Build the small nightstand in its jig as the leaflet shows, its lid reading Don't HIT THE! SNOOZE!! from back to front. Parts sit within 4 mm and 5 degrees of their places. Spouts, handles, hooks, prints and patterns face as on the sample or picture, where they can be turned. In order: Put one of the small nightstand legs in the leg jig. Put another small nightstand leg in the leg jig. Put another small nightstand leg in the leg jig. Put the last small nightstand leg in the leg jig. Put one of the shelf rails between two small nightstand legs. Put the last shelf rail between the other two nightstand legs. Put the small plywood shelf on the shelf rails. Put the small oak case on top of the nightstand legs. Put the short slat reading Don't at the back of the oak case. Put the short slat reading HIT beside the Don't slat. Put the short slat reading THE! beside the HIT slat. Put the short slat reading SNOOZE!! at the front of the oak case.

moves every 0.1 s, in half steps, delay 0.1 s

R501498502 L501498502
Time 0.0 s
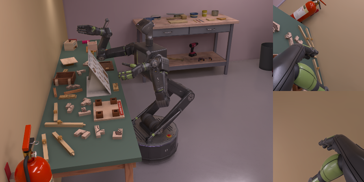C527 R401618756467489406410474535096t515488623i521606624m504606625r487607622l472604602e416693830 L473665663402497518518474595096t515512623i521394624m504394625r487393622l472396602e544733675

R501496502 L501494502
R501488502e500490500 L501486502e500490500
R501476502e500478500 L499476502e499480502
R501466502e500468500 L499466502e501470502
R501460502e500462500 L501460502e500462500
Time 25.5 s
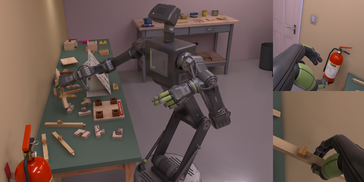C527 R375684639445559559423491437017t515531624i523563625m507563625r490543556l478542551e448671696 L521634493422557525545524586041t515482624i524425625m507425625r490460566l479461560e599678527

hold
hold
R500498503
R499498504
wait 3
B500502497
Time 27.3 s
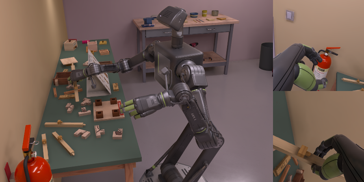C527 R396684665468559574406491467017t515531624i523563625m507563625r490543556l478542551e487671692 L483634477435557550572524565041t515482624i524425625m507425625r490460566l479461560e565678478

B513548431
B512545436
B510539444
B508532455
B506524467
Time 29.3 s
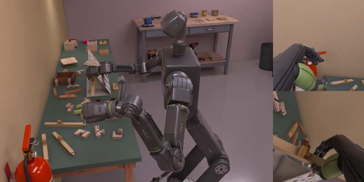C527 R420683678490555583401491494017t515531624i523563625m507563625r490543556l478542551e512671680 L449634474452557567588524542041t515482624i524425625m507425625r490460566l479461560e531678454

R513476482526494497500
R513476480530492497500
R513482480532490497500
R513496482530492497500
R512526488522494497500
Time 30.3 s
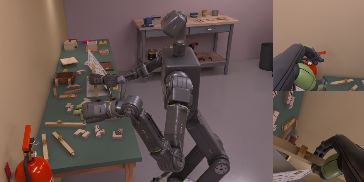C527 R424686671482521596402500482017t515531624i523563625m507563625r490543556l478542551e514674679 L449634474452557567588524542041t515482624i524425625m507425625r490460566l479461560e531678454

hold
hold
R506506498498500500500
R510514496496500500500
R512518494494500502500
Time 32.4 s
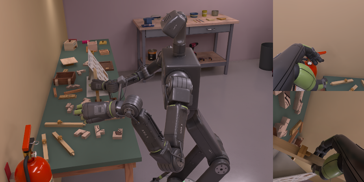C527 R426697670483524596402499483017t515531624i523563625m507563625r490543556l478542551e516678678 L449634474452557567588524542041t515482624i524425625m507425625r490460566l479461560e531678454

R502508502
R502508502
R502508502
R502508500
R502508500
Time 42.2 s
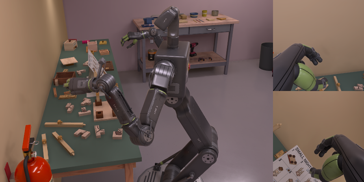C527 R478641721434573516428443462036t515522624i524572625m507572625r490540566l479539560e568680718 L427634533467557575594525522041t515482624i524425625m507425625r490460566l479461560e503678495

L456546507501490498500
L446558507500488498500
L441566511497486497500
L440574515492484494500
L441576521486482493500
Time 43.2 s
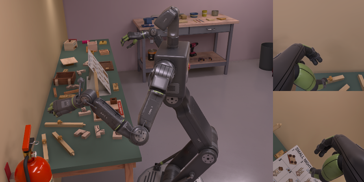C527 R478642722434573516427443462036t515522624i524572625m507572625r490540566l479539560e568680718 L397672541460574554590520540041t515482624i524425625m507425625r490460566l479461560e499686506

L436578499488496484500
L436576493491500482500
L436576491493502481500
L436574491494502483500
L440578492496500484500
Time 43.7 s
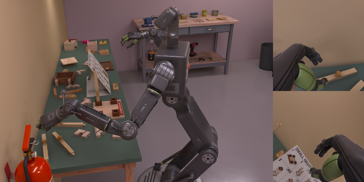C527 R478642722434573516427443462036t515522624i524572625m507572625r490540566l479539560e568680718 L378697540475586545592507538041t515482624i524425625m507425625r490460566l479461560e484682515

L447580495497500486500
L463580499498500490500
L478574503499500494500
L491562506
L497546505
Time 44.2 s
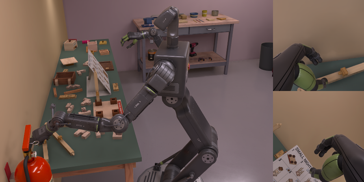C527 R478642722434573516427443462036t515522624i524572625m507572625r490540566l479539560e568680718 L369718541483588544593499537041t515482624i524425625m507425625r490460566l479461560e476680524

L500526502
hold
hold
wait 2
L500510506498500500500
L499526513498502499500
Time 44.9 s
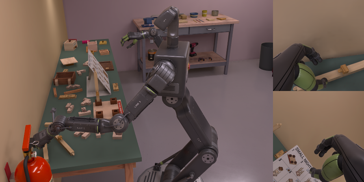C527 R478642722434573516427443462036t515522624i524572625m507572625r490540566l479539560e568680718 L369722541483588544593500537041t515482624i524425625m507425625r490460566l479461560e476681526

L497538519498502499500
L496542517498502499500
L499540511
L501534504
L502518500
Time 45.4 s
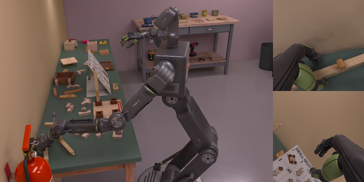C527 R478642722434573516427443462036t515522624i524572625m507572625r490540566l479539560e568680718 L368732545485589542593499536041t515482624i524425625m507425625r490460566l479461560e474680530

hold
hold
L502498500
hold
L502502500
L502506500
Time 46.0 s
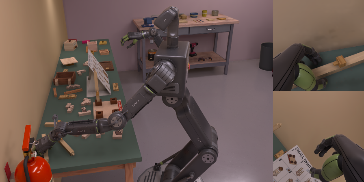C527 R478642722434573516427443462036t515522624i524572625m507572625r490540566l479539560e568680718 L368735545484589542593499536041t515482624i524425625m507425625r490460566l479461560e474680531

L502506500
L501508498
L502498500m499499501
hold
Lm499498501
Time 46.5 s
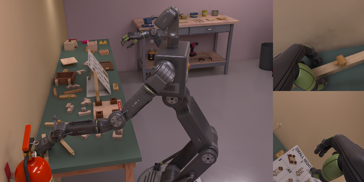C527 R478642722434573516427443462036t515522624i524572625m507572625r490540566l479539560e568680718 L368735545484589542593500536041t515482624i524425625m506425625r490460566l479461560e474680531

hold
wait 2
L503496495t500498500i500502500m500501501
L502492493t500497500i500501500m500501500
Lt500492499i500503500m500504499r500500498l500500498
Lt501487498i500506499m500507498r500500497l501500497
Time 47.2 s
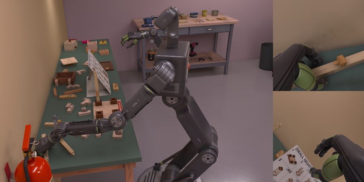C527 R478642722434573516427443462036t515522624i524572625m507572625r490540566l479539560e568680718 L368735545485589542593499536038t515479624i524427625m506426625r490460566l479461559e474680531

Lt501487497i499507499m500507498r500500497
Lt500500501i500504501m500503501r500500502l500500502
Lt499502502m500502502
Lt499507502i501503501m500497501
Li500506500
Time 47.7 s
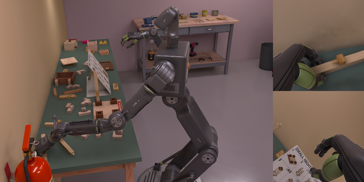C527 R478642722434573516427443462036t515522624i524572625m507572625r490540566l479539560e568680718 L368735545485589542593499536024t515472624i523433626m506432625r490460566l479461559e474680531

Lt500504500i500507500
Li500507499
Li500507499
Li500506499
Lt500497500i500501500m500501500
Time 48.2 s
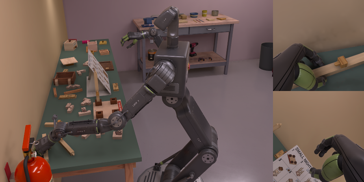C527 R478642722434573516427443462036t515522624i524572625m507572625r490540566l479539560e568680718 L368735545485589542593499536026t515477624i524441625m506429625r490460566l479461560e474680531

Lt501490498i499502499m500503499r500500498l500500499
Lt501485497i499504498m500506498r500500497l501500497
Lt501486496i498507497
Lt501488497i498510497m500505499r500500497l501499497
Lt502490498i498512497r500500497
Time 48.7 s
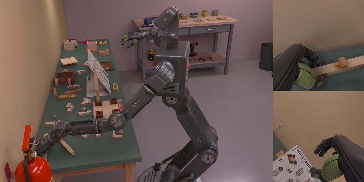C527 R478642722434573516427443462036t515522624i524572625m507572625r490540566l479539560e568680718 L368735545485589542593499536019t514472623i524440626m506435623r490460564l479461557e474680531

Lt503490498i498512496r500500497l500500498
Lt503489498i498512496r500500497l500500498
hold
L502496500t504487497r500499497l500499498
L502482500
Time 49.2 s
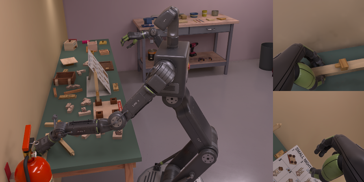C527 R478642722434573516427443462036t515522624i524572625m507572625r490540566l479539560e568680718 L368735545484589542593499536018t514472624i525442626m506437623r491460560l479460554e474680531

L502466500
L502450500i497511496r499499498l500499498
L504440499
L502436500500502498500
L502438501t505488497r500498499
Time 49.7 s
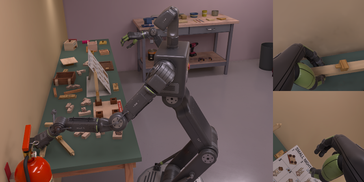C527 R478642722434573516427443462036t515522624i524572625m507572625r490540566l479539560e568680718 L368725545484589542593500536018t514472624i524441626m506437623r490458556l478458551e475680528

L500446502
L502460500
L502476500
hold
hold
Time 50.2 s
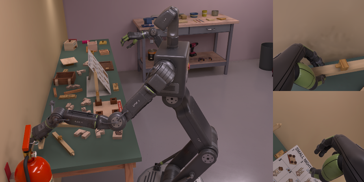C527 R478642722434573516427443462036t515522624i524572625m507572625r490540566l479539560e568680718 L368713545486590542594499535018t514472624i524441626m506437623r490457555l478458551e474678526

hold
B499496501
L502496500 B497490503
L502494501 B496482505
B494475506
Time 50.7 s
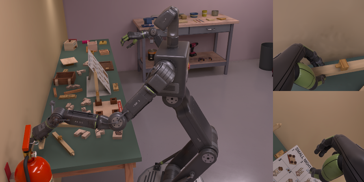C527 R478641722434573516428443461036t515522624i524572625m507572625r490540566l479539560e569680720 L369714545486590542594498535018t514472624i524441626m506437623r490457555l478458551e475678527

Lt506488497i497512495 B492468508
B491461510
B490455512
B489451513
B487447514
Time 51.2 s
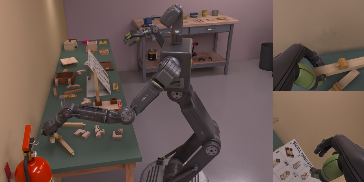C527 R483641739433573514429443459036t515522624i524572625m507572625r490540566l479539560e574680743 L381713558484590541592499539018t516472624i524441626m506437623r490457555l478458551e489678546

B486443515
B486440516
B486438517
Lt503488497i498512496 B486436517
B486437517
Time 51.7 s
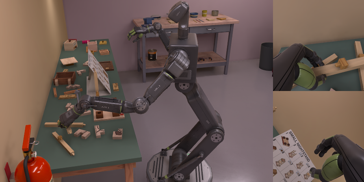C527 R490641765432573509432443454036t515522624i524572625m507572625r490540566l479539560e581680774 L399713578481590540590499545018t516473624i524441626m506437623r490457555l478458551e508678573

B485436517
B486438516
B486440516
B487444515
B488448514
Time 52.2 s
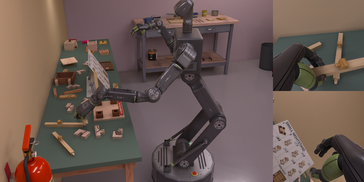C527 R495642793432573505435443450036t515522624i524572625m507572625r490540566l479539560e585680807 L416713600479590539587499550018t516472624i524441626m506437623r490457555l478458551e525678601

B489453513
B490457512
B491463510
B493470507
B494477506
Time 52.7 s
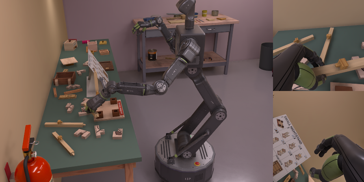C527 R497642810432573502437443448036t515522624i524572625m507572625r490540566l479539560e586680825 L427713615477590538584499554018t516472624i524441626m506437623r490457555l478458551e534678618

Lt502488497 B496484504
B498491503
hold
hold
hold
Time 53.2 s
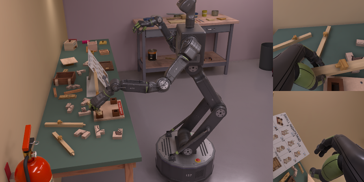C527 R498642816432573501438443447036t515522624i524572625m507572625r490540566l479539560e587680833 L430713620477590538584499555018t515472624i524441626m506437623r490457555l478458551e537678624

hold
hold
hold
hold
hold
